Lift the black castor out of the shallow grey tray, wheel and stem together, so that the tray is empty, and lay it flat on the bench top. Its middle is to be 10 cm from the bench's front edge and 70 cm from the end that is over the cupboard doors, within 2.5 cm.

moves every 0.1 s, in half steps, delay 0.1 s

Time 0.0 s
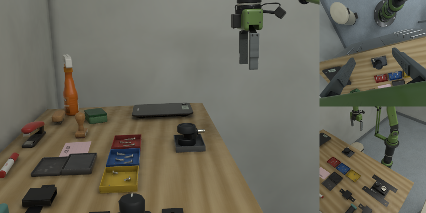C513 R556537518500600500502500400104

hold
R487506500
R464516499
R439528500
R420538498
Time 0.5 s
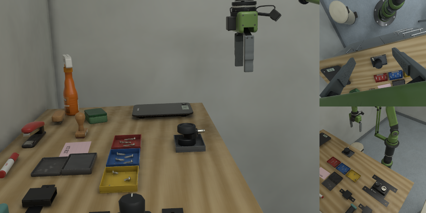C513 R549540518500600500502500400104

R406546498
R400552497
R400558497
R402562498
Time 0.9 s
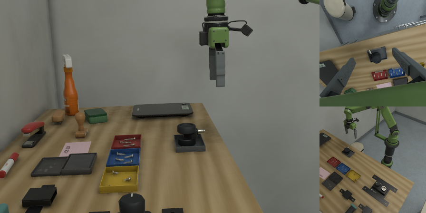C513 R530551517501600500502500400104

R413564497
R428564499
R450558501
R470550500
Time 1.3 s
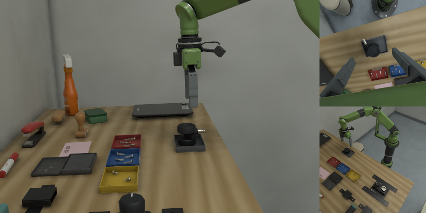C513 R515564517501600500502500400104

R486534501
R494520499
R498510499
R500504500
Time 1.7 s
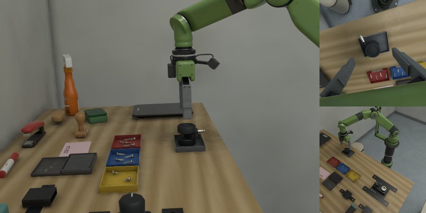C513 R513569517500600500502500400104

hold
hold
R500504500
R502520501
R502540501
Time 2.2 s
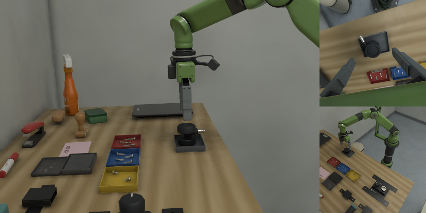C513 R513571517500600500502500400104

R502546501
R502544501500500500479
R500532500
R500520500
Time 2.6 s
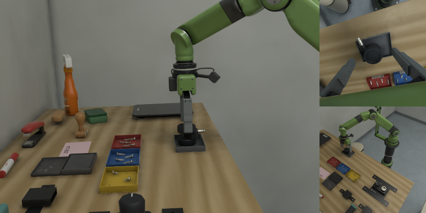C513 R513580517500600500502500400098

R500508500
R500504500
hold
R500500500500500500460
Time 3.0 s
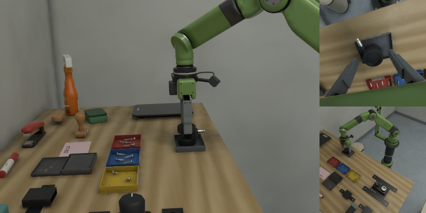C513 R513581517500600500502500400083

R500500500500500500460
R500500500500500500460
R500500500500500500460
R500500500500500500460
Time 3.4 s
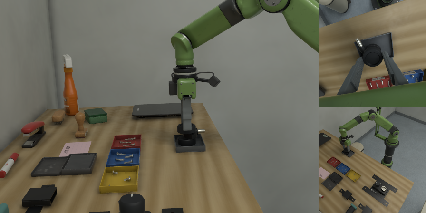C513 R513581517500600500502500400051

R500500500500500500490
R500500500500500500490
R500500500500500500490
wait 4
R500490500
R501480498
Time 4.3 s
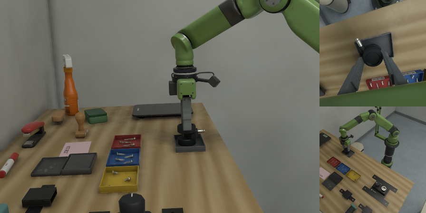C513 R513581517500600500502500400051

R499462497
R500452496
R499456493
R499470493
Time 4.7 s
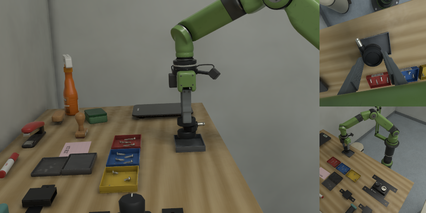C513 R513573517500600500502500400051

R500484496
hold
hold
hold
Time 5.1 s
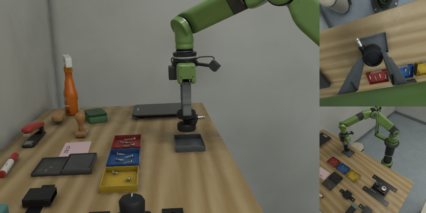C513 R513570516500600500502500400051

R499498481
R499496459
R500492436
R500492423
R497492410
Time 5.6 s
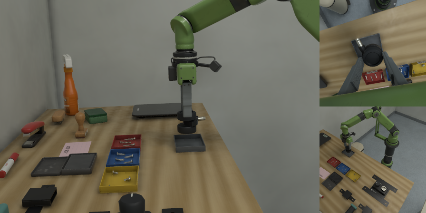C513 R513569506500600500502500400051

R499494402
R500498401
R499504402
R497514410
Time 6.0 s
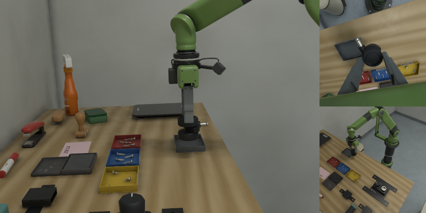C513 R513568487500600500502500400051

R499522425
R499534445
R501540469
R500540487
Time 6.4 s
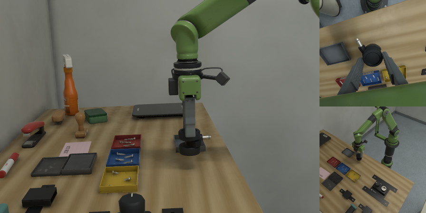C513 R512574473500600500502500400051

R500532496
R500524500
R500516500
R500510500
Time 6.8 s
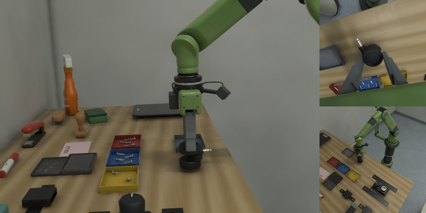C513 R512580472500600500502500400051

hold
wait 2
R500500500500500500527
hold
hold
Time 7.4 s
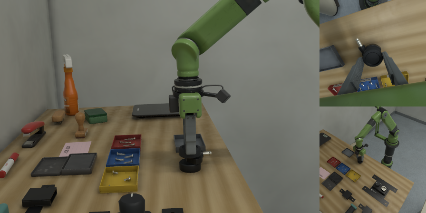C513 R512581472500600500502500400051

hold
hold
hold
R500490500500500500526
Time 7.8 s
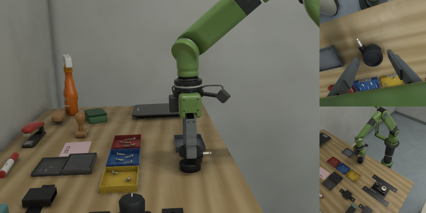C513 R512581472500600500502500400078

R500470500
R500444500
R499422502
R499416502
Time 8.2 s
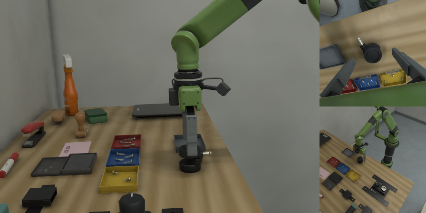C513 R512573472500600500502500400104

R500426500
R501452498
R500478500
hold
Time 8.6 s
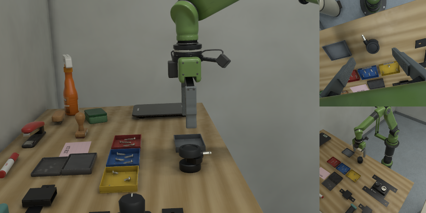C513 R512560472500600500502500400104

hold
hold
hold
hold
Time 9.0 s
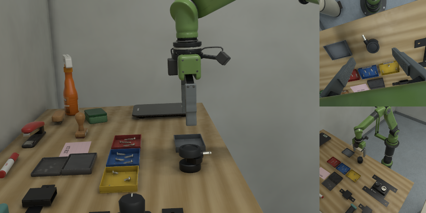C513 R512560472500600500502500400104

hold
hold
hold
hold
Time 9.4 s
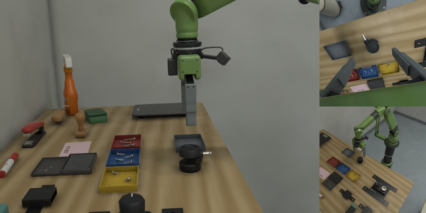C513 R512560472500600500502500400104

done
